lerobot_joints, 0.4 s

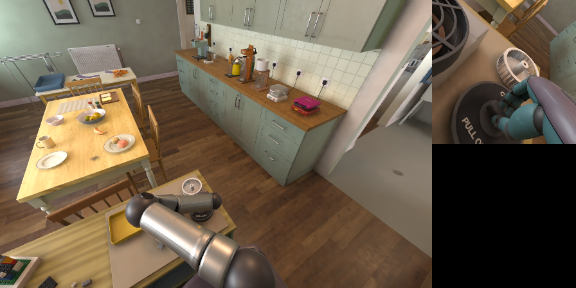R joints -30 94 -48 105 -26 -58 67, 510 -73 837, 1 0 -100, 100 4 1, 8, tips 20 38 124, 20 64 125, 3 57 123, -10 43 56, -22 42 51. Torso joints 872. Base. Camera 15 113 1766, 66 -38 -65, -49 -87 0
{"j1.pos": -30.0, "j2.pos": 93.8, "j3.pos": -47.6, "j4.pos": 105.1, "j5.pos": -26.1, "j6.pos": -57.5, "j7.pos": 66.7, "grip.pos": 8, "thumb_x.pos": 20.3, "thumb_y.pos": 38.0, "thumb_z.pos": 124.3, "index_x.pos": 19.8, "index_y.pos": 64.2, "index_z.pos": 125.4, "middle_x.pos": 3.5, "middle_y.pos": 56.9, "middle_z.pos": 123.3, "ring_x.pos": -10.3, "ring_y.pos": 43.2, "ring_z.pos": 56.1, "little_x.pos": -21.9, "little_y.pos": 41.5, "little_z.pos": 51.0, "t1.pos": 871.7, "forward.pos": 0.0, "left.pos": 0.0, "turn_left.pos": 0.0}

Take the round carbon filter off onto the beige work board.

{"j1.pos": -29.8, "j2.pos": 94.5, "j3.pos": -47.1, "j4.pos": 104.2, "j5.pos": -25.8, "j6.pos": -56.9, "j7.pos": 66.5, "grip.pos": 0, "thumb_x.pos": 23.1, "thumb_y.pos": 78.4, "thumb_z.pos": 100.2, "index_x.pos": 20.1, "index_y.pos": 41.2, "index_z.pos": 116.3, "middle_x.pos": 5.2, "middle_y.pos": 42.1, "middle_z.pos": 115.0, "ring_x.pos": -10.6, "ring_y.pos": 42.7, "ring_z.pos": 55.5, "little_x.pos": -21.2, "little_y.pos": 40.7, "little_z.pos": 51.7, "t1.pos": 870.6, "forward.pos": 0.0, "left.pos": -0.1, "turn_left.pos": 0.0}
